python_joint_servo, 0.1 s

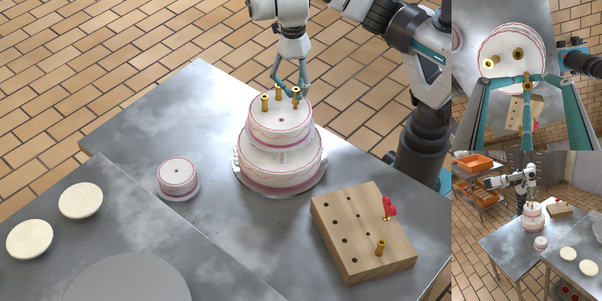R joints 136 46 -97 103 -61 102 95, 476 -144 269, -5 3 -100, -80 60 6, 10, tips 0 -10 199, 10 6 199, -11 6 199. Torso joints 186. Base. Camera 1246 674 1292, -37 -56 -74, -80 60 -6
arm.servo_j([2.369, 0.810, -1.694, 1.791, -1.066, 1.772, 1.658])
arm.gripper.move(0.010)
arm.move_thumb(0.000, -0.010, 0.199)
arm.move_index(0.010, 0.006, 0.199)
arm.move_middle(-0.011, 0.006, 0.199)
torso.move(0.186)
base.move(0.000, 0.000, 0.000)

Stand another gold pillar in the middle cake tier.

arm.servo_j([2.342, 0.824, -1.702, 1.823, -1.090, 1.741, 1.666])
arm.gripper.move(0.000)
arm.move_thumb(0.000, -0.002, 0.196)
arm.move_index(-0.004, -0.001, 0.193)
arm.move_middle(0.002, -0.001, 0.194)
